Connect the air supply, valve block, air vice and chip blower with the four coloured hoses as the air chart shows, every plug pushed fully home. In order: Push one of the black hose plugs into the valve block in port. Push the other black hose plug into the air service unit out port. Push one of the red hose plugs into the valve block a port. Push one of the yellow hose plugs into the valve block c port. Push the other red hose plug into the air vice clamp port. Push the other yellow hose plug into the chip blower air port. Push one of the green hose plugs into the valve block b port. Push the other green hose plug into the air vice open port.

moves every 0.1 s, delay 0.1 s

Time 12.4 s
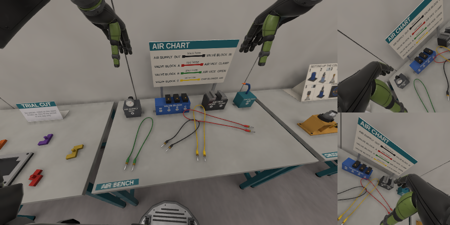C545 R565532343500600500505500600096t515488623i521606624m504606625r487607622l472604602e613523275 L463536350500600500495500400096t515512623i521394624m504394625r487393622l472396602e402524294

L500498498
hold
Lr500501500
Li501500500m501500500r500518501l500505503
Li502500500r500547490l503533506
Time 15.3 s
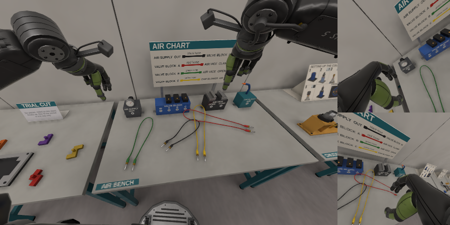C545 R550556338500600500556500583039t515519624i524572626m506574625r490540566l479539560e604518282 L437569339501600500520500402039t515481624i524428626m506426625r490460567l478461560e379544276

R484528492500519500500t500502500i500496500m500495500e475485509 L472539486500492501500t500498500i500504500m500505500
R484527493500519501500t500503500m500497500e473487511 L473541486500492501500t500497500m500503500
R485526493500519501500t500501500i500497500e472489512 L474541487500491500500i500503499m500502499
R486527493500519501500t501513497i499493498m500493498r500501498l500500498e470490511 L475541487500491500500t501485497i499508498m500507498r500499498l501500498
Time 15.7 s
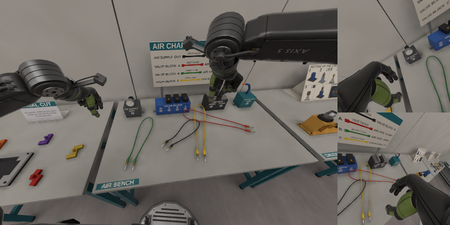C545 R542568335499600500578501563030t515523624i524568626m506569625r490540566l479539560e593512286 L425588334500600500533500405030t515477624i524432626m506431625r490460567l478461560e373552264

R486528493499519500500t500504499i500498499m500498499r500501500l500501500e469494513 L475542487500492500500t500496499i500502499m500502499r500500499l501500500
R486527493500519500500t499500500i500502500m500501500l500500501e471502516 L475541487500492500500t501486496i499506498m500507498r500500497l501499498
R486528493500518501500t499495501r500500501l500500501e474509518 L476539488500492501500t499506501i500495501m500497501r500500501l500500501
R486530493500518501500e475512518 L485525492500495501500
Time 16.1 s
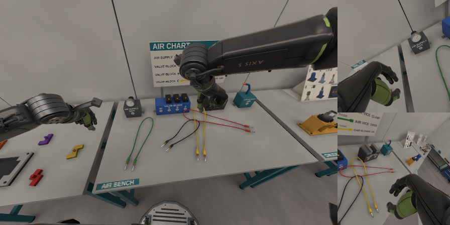C545 R536581332499600500592501538026t515527624i524567625m506567625r490541566l479539560e580512293 L414607329500600500544500410014t516466622i523437624m506436623r490460565l479461558e369557252

R486530493500519501500 L496507496500498500500
R486530493500519500500
R486530493500519500500
R486529493500519501500
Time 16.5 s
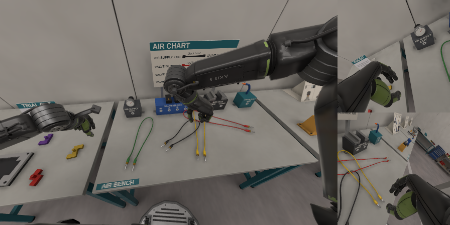C545 R529595330498600500599502510028t515525624i524568625m506568625r490540566l478539560e569519300 L412609328500600500546500411027t515474624i523432625m506432625r490460566l479461560e369557251

R487528494500518501500
R488528494500518501500
R487529493500518501500e484526512
R487529493500518501500
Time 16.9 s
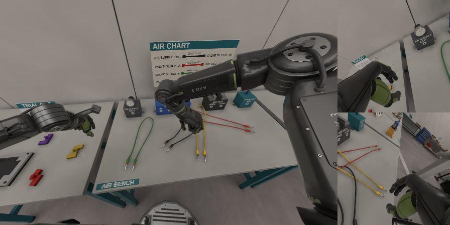C545 R523608327497600501598503481028t515525624i524568625m506568625r490540566l478539560e562529306 L413609328500600500546500411027t515474624i523432625m506432625r490460566l479461560e369557251

R488529494500519501500
R488529494500519500500
R488529494501518500500 L501499499
R487529493501518501500e492531506
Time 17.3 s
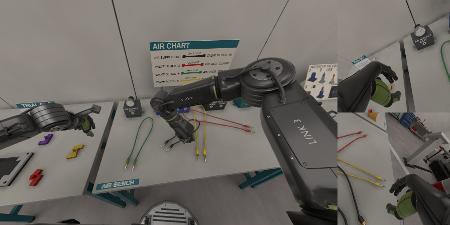C545 R517622325498600502589503454028t515525624i524568625m506568625r490540566l478539560e555540309 L413609328500600500546500411027t515474624i523432625m506432625r490460566l479461560e369557251

R487529493500518501500e496540506
R488529494500518501500e499544504
R488528494501518501500e498542501
R493518495500512500500e497528500
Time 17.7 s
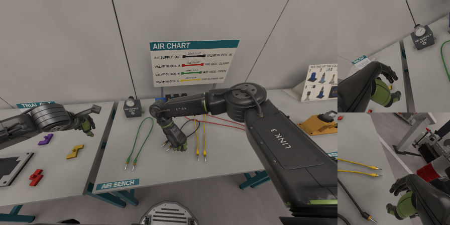C545 R511635323498600503572504431028t515525624i524568625m506568625r490540566l478539560e554558311 L413609328500600500546500411027t515474624i523432625m506432625r490460566l479461560e369557251

hold
hold
hold
hold
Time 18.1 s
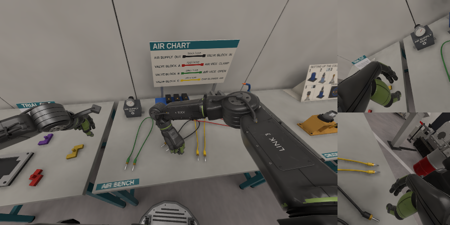C545 R510637322498600502570503429028t515525624i524568625m506568625r490540566l478539560e554560311 L413609328500600500546500411027t515474624i523432625m506432625r490460566l479461560e369557251

hold
hold
R502498499 L502498499
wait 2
L501498499
hold
R499505504501499501500
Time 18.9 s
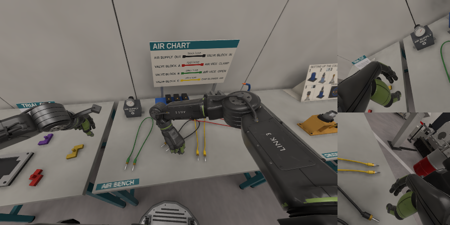C545 R510636322498600502570503429028t515525624i524568625m506568625r490540566l478539560e555560311 L413609328500600500546500411027t515474624i523432625m506432625r490460566l479461560e369557251

R494516514e487522498
R490524521500498500500e480536494
R489527523500498500500e473538491
R491527520501498500500e471532490
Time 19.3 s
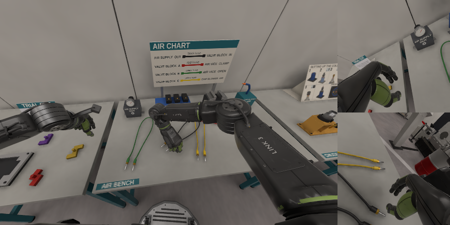C545 R507644330497600502571504430028t515525624i524568625m506568625r490540566l478539560e547573309 L413609328500600500546500411027t515474624i523432625m506432625r490460566l479461560e369557251

R495525512e479525489
R498521505e485520491
R500514501e490512494
R501508499e495508496
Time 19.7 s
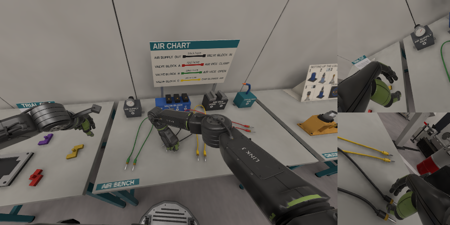C545 R505655334497600503572504431028t515525624i524568625m506568625r490540566l478539560e540581305 L413609328500600500546500411027t515474624i523432625m506432625r490460566l479461560e370557251

hold
hold
hold
R501500499t500504500i500496500m500496500
R501501499
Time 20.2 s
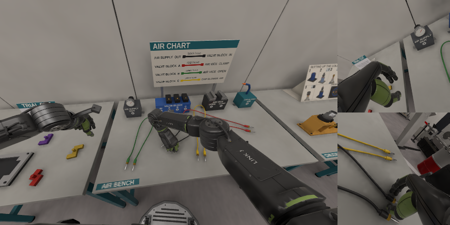C545 R505656335497600503572504431027t515525624i524567625m506568625r490540566l478539560e540582305 L413609328500600500546500411027t515474624i523432625m506432625r490460566l479461560e370557251

Ri500495500m500495500
Rt500503500i500495500m500495500
Rt500503500i500495500m500495500
Ri500495500m500495500
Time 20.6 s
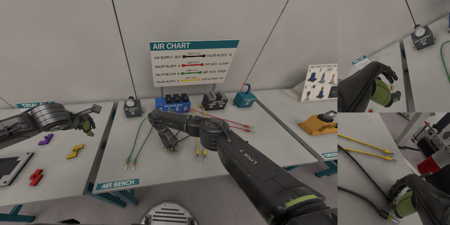C545 R505656335497600503572504431017t515530624i524563625m506562625r490540566l478539560e540582305 L413609328500600500546500411027t515474624i523432625m506432625r490460566l479461560e369557251

Rt500503500i500495500m500495500
Rt500503501i500495500m500495500
R500500499t500498501i500494500m501500500
Rt500501500i500497500m500499500
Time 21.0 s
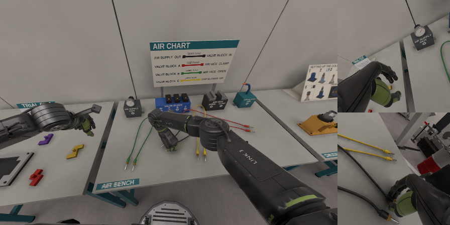C545 R505656335497600503572504431012t515531625i524558626m506557626r490540566l478539560e540582305 L413609328500600500546500411027t515474624i523432625m506432625r490460566l479461560e369557251

Rt501511497i499496498m500495498r500500499l500500499
Rt502522492i498493496m499490495r500500497l501500497
Rt503527489i497489495m499488494
Rm499488494r500500497
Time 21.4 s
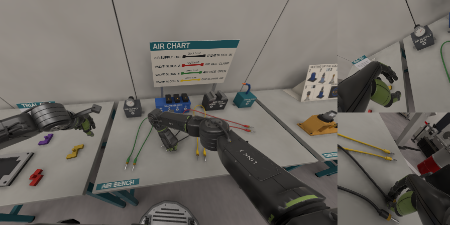C545 R505656335497600503572504431009t515533624i524557625m506557625r490540564l479539558e540582305 L413609328500600500546500411027t515474624i523432625m506432625r490460566l479461560e369557251

R501499498i498487495m499487494r500500497l501500497
R501495499
R501489499499500501500r500500497
R503479499496500504500r500500497l500500498
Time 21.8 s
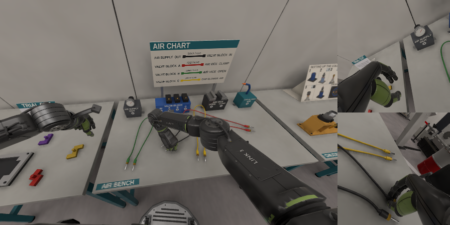C545 R505655335497600503572504431008t515534624i524557625m506557625r490540561l479539555e541581305 L413609328500600500546500411027t515474624i523432625m506432625r490460566l479461560e369557251

R506470499494499506500
R515467497493493506500
R525468493494487505500t502524490r500501498l500501498
R535472491495484504500e539473508
